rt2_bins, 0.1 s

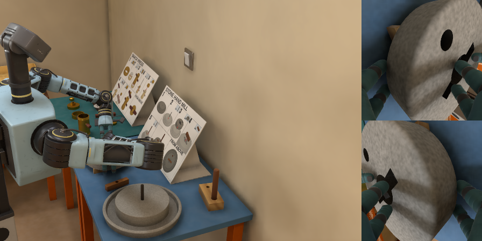R 402 105 55, 30 60 -74, -32 -67 -67, 84, tips 19 -50 131, 19 50 131, -19 50 131, -19 -50 131. L 460 225 54, -29 -60 -74, -33 -67 67, 84, tips 19 50 131, 19 -50 131, -19 -50 131, -19 50 131. Base. Camera -311 -1269 1015, 56 70 -45, 79 -61 3

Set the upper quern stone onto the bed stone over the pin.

0 129 129 129 128 128 128 64 128 128 128 128 128 128 128 128 128 128 128 128 127 127 129 128 128 128 63 128 128 128 128 128 128 128 128 128 128 128 128 128 128 128
